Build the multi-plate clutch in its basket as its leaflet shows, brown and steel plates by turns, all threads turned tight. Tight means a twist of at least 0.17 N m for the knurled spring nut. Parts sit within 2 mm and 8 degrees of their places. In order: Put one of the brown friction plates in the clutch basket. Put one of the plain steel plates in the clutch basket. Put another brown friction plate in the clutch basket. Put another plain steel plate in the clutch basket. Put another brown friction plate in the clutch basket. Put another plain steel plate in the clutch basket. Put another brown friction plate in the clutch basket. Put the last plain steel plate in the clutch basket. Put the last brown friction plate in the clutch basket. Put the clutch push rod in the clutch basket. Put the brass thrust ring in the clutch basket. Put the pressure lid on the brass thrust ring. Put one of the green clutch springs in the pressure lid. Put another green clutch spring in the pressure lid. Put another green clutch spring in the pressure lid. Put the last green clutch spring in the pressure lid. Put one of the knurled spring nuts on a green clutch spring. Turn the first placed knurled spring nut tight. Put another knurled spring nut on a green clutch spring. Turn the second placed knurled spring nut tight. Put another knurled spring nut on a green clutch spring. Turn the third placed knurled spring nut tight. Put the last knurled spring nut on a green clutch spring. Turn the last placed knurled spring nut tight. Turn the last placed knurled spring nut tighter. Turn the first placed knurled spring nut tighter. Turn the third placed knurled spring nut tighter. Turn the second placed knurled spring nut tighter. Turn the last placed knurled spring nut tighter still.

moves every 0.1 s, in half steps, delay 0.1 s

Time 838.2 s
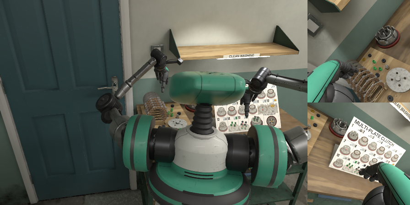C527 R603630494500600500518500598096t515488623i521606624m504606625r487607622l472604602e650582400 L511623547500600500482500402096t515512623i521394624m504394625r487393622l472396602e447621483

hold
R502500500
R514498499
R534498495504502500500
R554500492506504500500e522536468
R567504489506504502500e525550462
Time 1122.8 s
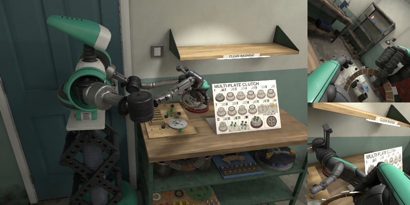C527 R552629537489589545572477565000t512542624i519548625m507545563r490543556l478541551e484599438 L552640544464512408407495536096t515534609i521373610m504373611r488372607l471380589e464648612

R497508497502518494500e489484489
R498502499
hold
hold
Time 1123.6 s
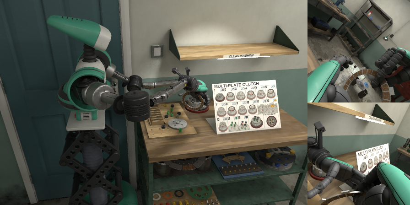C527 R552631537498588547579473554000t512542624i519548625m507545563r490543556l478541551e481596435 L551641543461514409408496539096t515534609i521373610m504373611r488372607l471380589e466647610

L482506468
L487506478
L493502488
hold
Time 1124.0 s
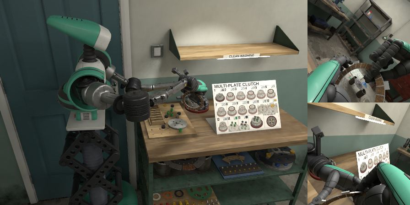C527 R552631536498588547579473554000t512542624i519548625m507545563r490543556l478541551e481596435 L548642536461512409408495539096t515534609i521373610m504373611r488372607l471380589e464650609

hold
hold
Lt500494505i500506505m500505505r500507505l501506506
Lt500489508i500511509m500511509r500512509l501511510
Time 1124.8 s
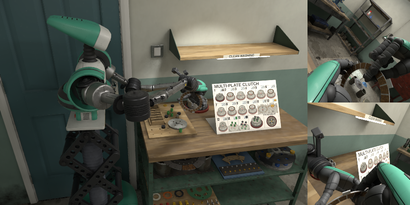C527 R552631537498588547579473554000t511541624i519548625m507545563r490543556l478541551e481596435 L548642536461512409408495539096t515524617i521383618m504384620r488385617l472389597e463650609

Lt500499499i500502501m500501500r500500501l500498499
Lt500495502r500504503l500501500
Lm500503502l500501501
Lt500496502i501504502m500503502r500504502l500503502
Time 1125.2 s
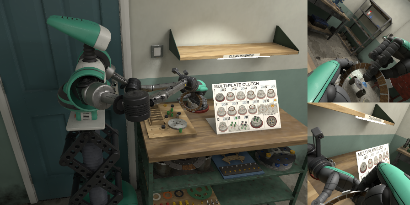C527 R552631537498588547579473554000t511542623i519548625m507545563r490543556l478541551e481596435 L548642536461512409408495539096t515524615i520383618m504382618r488384617l472389597e463650609

Li501505503m500503502r500502501
hold
Lt499499501i500505502
Li500505502r500503501
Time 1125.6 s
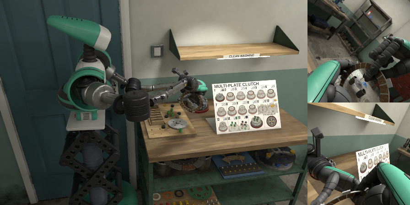C527 R552631537498588547579473554000t511542623i519548625m507545563r490543556l478541551e481596435 L548642536461512409408495539096t516522617i521384618m504385620r487385618l472392599e463650609

Lr501503501
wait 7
Lt499500500i500502501r500501500
Lt501500500i500500501r500500501
Lt500501499i500499499m500499499r500499499l500499499
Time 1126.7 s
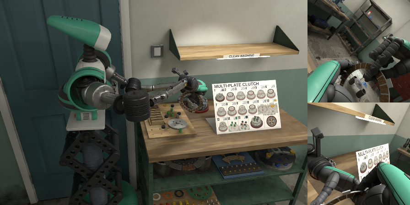C527 R552631537498588547579473554000t511542624i519548625m507545563r490543556l478541551e481596435 L548642536461512409408495539096t515522617i521384618m504386620r487386618l472392599e463650609

Lt499502499i500499499m500498499r500498499l500498499
Lt502503498i500499498m500497498r500498498l500497498
Lt498503498i500497498m500496498r500497498l500497498
Lt499508494i500491493m500491493r501493494l499490491
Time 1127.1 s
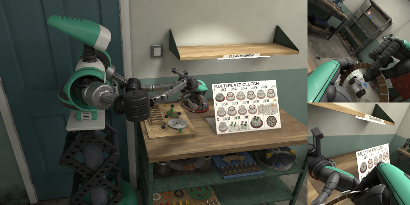C527 R552631537498588547579473554000t511542623i519548625m507545563r490543556l478541551e481596435 L548642536461512409408495539096t516525616i521382617m504383619r487383616l472390598e463650609

Lt500507495i500491493m500490493r501493494
Lt501504496i500494495r500492493l499493493
Lt500502498l499496495
Lm500499499
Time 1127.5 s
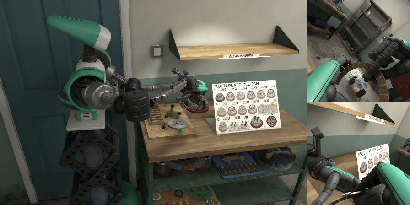C527 R552631537498588547579473554000t511542623i519548625m507545563r490543556l478541551e481596435 L548642536461512409408495539096t515533610i521373610m504373612r488374609l471380590e463650609

hold
hold
hold
L499498502
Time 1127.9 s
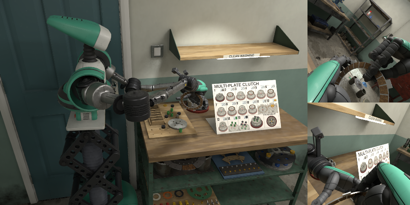C527 R552631537498588547579473554000t511542623i519548625m507545563r490543556l478541551e481596435 L548642536461512409408495539096t515534609i521373609m504373611r488373607l471380589e463650609

L501498504
L504498514
L511496526
L516496533
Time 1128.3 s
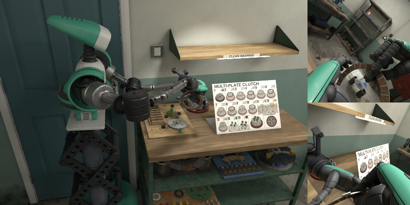C527 R552631537498588547579473554000t511542623i519548625m507545563r490543556l478541551e481596435 L548642538460512409408495539096t515534609i521373609m504373611r488373607l471380589e464650609

L514496531
L509496521
hold
hold
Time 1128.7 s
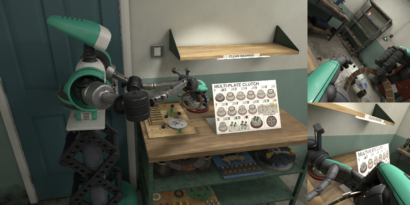C527 R552631537498588547579473554000t511542623i519548625m507545563r490543556l478541551e481596435 L551641543461512409408495539096t515534609i521373609m504373611r488373607l471380589e465648610

hold
hold
L494500498499494504500
L489500495498484506500
L484500489495476509500
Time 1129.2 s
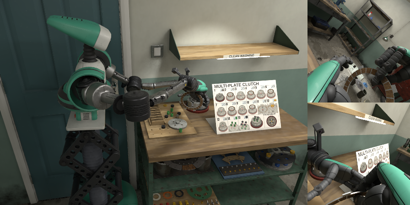C527 R552631537498588547579473554000t511542623i519548625m507545563r490543556l478541551e481596435 L551641543462512408408495538096t515534609i521373609m504373611r488373607l471380589e464648611

L480496484495472509500
L480498476496480507500
L483500470497490503500
L490504470498496501500
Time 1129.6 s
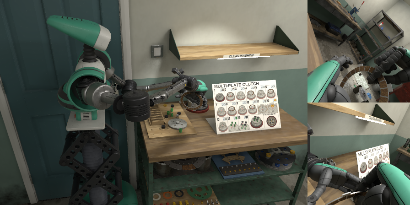C527 R552631537498588547579473554000t511542623i519548625m507545563r490543556l478541551e481596435 L548641539477508403403490522096t515534609i521373609m504373611r488373607l471380589e456656614

L494504478
L497502489
hold
hold
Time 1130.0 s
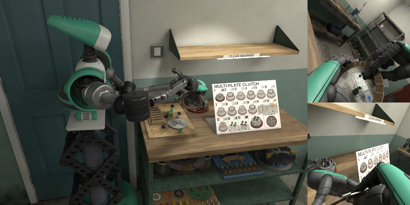C527 R552631536498588547579473554000t511542623i519548625m507545563r490543556l478541551e481596435 L546642535479507402403490520096t515534609i521373609m504373611r488373607l471380589e454658613

Lt500497503i500504503m500503503r500502502l501504504
Lt500490507i500509507m500509507r500508507l501509508
Lt501487508i500512509m500512509r500512509l501506506
Lt501498502i500501500m500512508r500507505l500505504
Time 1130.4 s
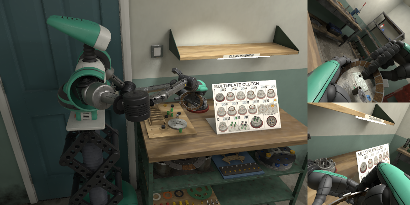C527 R552631537498588547579473554000t511542623i519548625m507545563r490543556l478541551e481596435 L546642535479507402403490520096t515531612i521376612m504376614r487375610l472385595e454658613

Lt500503498i500500499m500499498r500501500l499497498
Lt500502499i500500499r500501500
Lt500496502i500504503m500498498r500501500l500499499
Lt500496502m500501501r501500500l500501501
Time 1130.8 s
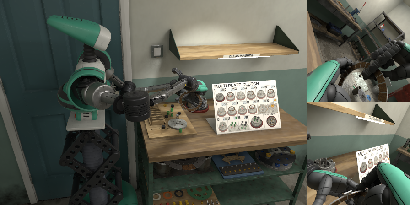C527 R552631537498588547579473554000t511542623i519548625m507545563r490543556l478541551e481596435 L546642535479507402403490520096t515527614i521380615m504382617r487381614l472388597e454658613

Lt500496501i500503502m500502502l500502501
Lt500496501i500504502m500503502l500501501
Lr499500500
Lr499501501l500502501
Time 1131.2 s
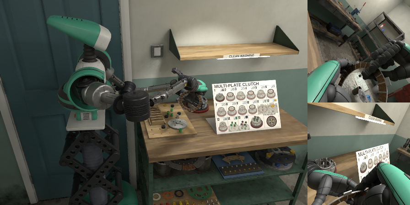C527 R552631537498588547579473554000t511542623i519548625m507545563r490543556l478541551e481596435 L546642535479507402403490520096t515522616i521383617m504383619r488381614l472390598e454658613

Lt500498501i500504502m500501501r499500500
Lm500501501l500501501
Li500505503r501501500
Lt500499501m500501501r501500500l500501501
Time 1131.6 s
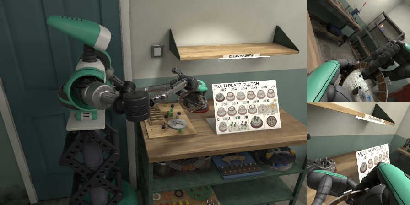C527 R552631537498588547579473554000t511542623i519548625m507545563r490543556l478541551e481596435 L546642535479507402403490520096t515520618i521384617m504386620r487382614l472392599e454658613

hold
hold
hold
hold
hold
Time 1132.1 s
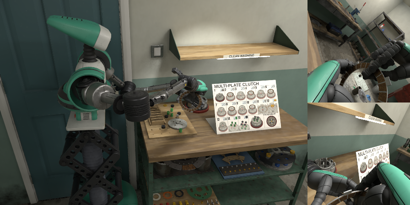C527 R552631537498588547579473554000t511542623i519548625m507545563r490543556l478541551e481596435 L546642535479507402403490520096t515521618i521384618m504386621r488381614l472393600e454658613

hold
Lt497499501i500502501
Lt499500500i500500501
Lt498500499i500499499m500499499r500499499l500499499
Lt503501499i500499499m500498499r500498498l500498498
Lt502502499i500499498m500497498r500497498l500497497
